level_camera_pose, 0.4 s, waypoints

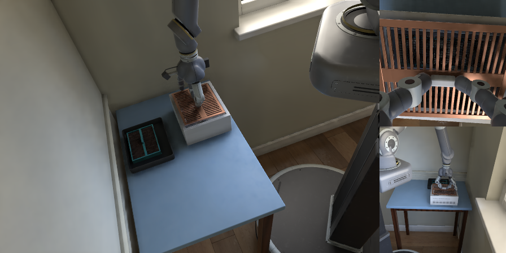R -92 686 770, -2 100 -3, -30 2 95, 29, tips 0 -27 175, 30 95 176, 0 26 177, -30 98 175. Base. Camera 806, -12 73 67, 99 17 0
R477671442498600497470502595029t500500500i500500500m500500500r500500500 B500500500

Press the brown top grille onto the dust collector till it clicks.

R477672443498600497470503595014t500526490m500462482 B501500500
